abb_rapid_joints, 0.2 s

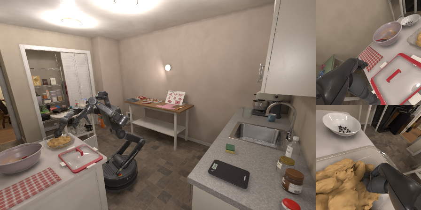R joints 105 35 -98 93 -112 82 -65, 598 -154 23, 2 32 -95, 65 -73 -23, 0, tips 37 64 102, 20 42 64, 5 40 63, -10 38 58, -21 37 54. L joints 142 71 -87 97 92 -97 26, 456 402 318, 0 0 -100, -100 0 0, 96, tips 15 12 123, 21 -106 124, 4 -106 125, -13 -107 122, -28 -104 102. Torso joints 174. Base. Camera 713 1637 763, -65 -71 -25, -73 68 -2
T_ROB_R: MoveAbsJ [105.5,35.3,-98.2,93.3,-112.2,81.5,-65.3], vmax, fine, tool0;
T_ROB_R: g_MoveTo 0.0;
T_ROB_R: Set_thumb [37.2,64.4,102.2];
T_ROB_R: Set_index [20.2,41.6,63.5];
T_ROB_R: Set_middle [4.7,39.9,62.8];
T_ROB_R: Set_ring [-9.6,37.5,57.9];
T_ROB_R: Set_little [-21.5,37.0,54.4];
T_ROB_L: MoveAbsJ [141.9,70.8,-87.1,96.6,92.4,-97.2,25.9], vmax, fine, tool0;
T_ROB_L: g_MoveTo 96.0;
T_ROB_L: Set_thumb [15.0,12.0,123.1];
T_ROB_L: Set_index [21.1,-105.7,124.2];
T_ROB_L: Set_middle [4.0,-106.2,125.3];
T_ROB_L: Set_ring [-12.5,-106.9,121.5];
T_ROB_L: Set_little [-28.1,-104.4,102.2];
Set_torso [173.5];
Set_base [0.0,0.0,0.0];

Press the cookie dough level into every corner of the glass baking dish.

T_ROB_R: MoveAbsJ [108.2,34.8,-96.2,92.7,-107.8,85.3,-66.7], vmax, fine, tool0;
T_ROB_R: Set_thumb [30.1,67.0,103.2];
T_ROB_R: Set_middle [5.3,40.9,65.0];
T_ROB_R: Set_ring [-10.6,38.3,60.4];
T_ROB_R: Set_little [-21.2,37.0,54.5];
T_ROB_L: MoveAbsJ [142.1,70.8,-87.0,96.5,92.4,-97.4,25.9], vmax, fine, tool0;
Set_base [0.0,-0.2,-0.1];
